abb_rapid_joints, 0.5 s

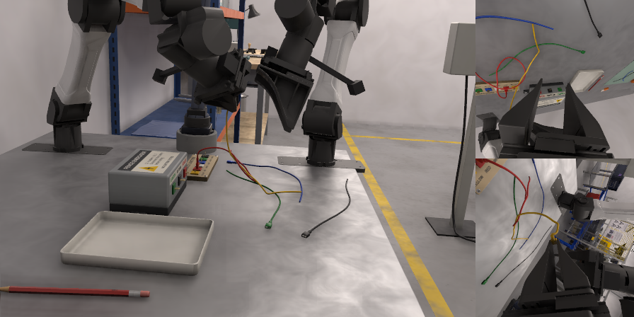R joints 46 34 66 67 35 -9, 251 96 1017, -50 66 -56, -64 15 75, 9. L joints 24 -26 125 54 80 -65, 294 206 997, 35 -34 -87, 93 4 36, 40. Camera 1118 141 1168, -96 -3 -28, -5 100 4
T_ROB_R: MoveAbsJ [46.3,34.1,65.9,66.8,35.1,-8.7], vmax, fine, tool0;
T_ROB_R: g_MoveTo 8.6;
T_ROB_L: MoveAbsJ [24.2,-26.4,124.6,54.3,80.2,-65.0], vmax, fine, tool0;
T_ROB_L: g_MoveTo 40.0;

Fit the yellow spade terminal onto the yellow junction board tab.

T_ROB_R: MoveAbsJ [41.6,36.7,64.8,67.2,31.1,7.1], vmax, fine, tool0;
T_ROB_R: g_MoveTo 0.0;
T_ROB_L: MoveAbsJ [67.8,-27.4,121.1,61.7,120.1,-18.5], vmax, fine, tool0;
